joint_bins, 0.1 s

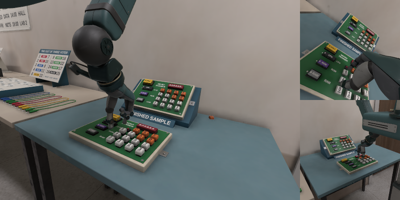R joints -4 71 143 -67 11, 326 42 72, -6 11 -99, 99 -8 -7, 25, tips 15 18 125, 16 72 125, 6 44 74. Torso joints 842. Base. Camera 22 -249 272, 82 50 -29, 53 -85 5

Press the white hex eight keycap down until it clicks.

128 128 128 128 128 56 128 129 129 128 128 128 128 128 128 128 128 128 128
